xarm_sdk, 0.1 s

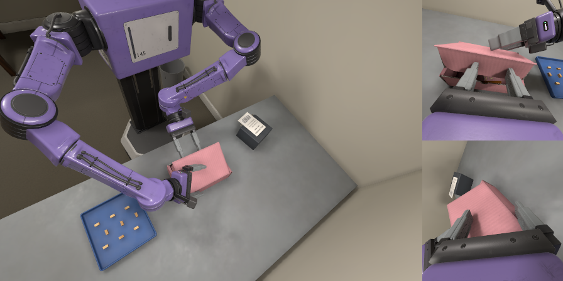R 602 -111 94, 12 81 -57, 64 -50 -58, 94. L 490 -79 111, 89 -12 -44, -14 -99 0, 61. Base. Camera 720 -294 777, -29 41 -87, 60 78 16
right.set_servo_cartesian([601.5, -110.9, 94.2, -134.7, -35.2, 21.5])
right.set_gripper_position(850)
left.set_servo_cartesian([490.1, -78.9, 110.8, 179.8, -63.6, -7.6])
left.set_gripper_position(553)
base.move(0.0, 0.0, 0.0)

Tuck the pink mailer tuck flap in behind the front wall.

right.set_servo_cartesian([600.2, -110.5, 86.5, -134.9, -35.0, 21.9])
left.set_servo_cartesian([491.2, -79.0, 103.0, 179.7, -58.8, -7.5])
